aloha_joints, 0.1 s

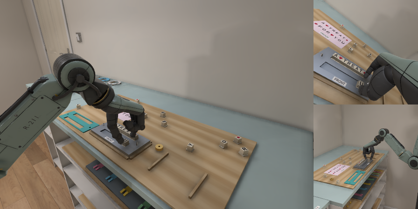R joints -38 2 126 7 -91 -10, 416 320 917, 1 0 -100, 64 77 1, 14, tips 19 32 148, 20 79 150, 8 52 89, -13 49 79. Torso joints 656. Base. Camera 558 -117 1220, -9 91 -40, 100 10 -1
[-0.668, 0.032, 2.203, 0.120, -1.589, -0.168, 0.13, 0.019, 0.032, 0.148, 0.020, 0.079, 0.150, 0.008, 0.052, 0.089, -0.013, 0.049, 0.079, 0.656, 0.000, 0.000, 0.000]

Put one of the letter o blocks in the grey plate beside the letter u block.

[-0.636, 0.097, 2.167, 0.121, -1.614, -0.171, 0.12, 0.020, 0.033, 0.148, 0.020, 0.080, 0.150, 0.008, 0.052, 0.089, -0.013, 0.049, 0.080, 0.656, 0.000, 0.000, 0.000]
